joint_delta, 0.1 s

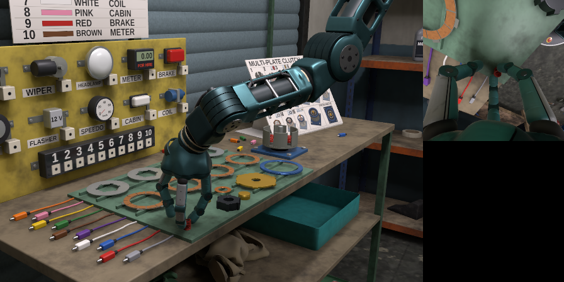R joints -68 28 51 -45 -67 -98, 338 411 33, 9 0 -100, -100 0 -9, 26, tips 0 -31 152, 15 8 155, -15 8 155. Torso joints 837. Base. Camera -205 1055 414, 57 -78 -26, -80 -60 1

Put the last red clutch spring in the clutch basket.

R500495523505487486485t500500500i496498499m502498498
